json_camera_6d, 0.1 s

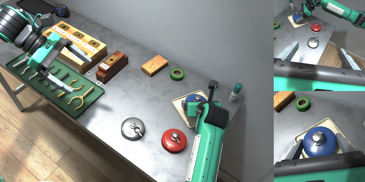R 226 47 917, 0 -15 99, 100 0 0, 87. L -167 -48 685, 74 58 34, -30 74 -60, 110. Camera 1590, 0 -62 -78
{"right": {"position": [0.226, 0.047, 0.917], "rotation": [0.000, -0.989, -0.150, 1.000, 0.000, -0.003], "gripper": 0.087}, "left": {"position": [-0.167, -0.048, 0.685], "rotation": [0.595, -0.343, -0.727, -0.304, 0.741, -0.598], "gripper": 0.110}}

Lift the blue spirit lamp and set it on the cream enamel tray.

{"right": {"position": [0.225, 0.053, 0.926], "rotation": [-0.001, -0.988, -0.152, 1.000, 0.000, -0.004], "gripper": 0.078}, "left": {"position": [-0.167, -0.048, 0.685], "rotation": [0.595, -0.343, -0.727, -0.304, 0.742, -0.598], "gripper": 0.110}}
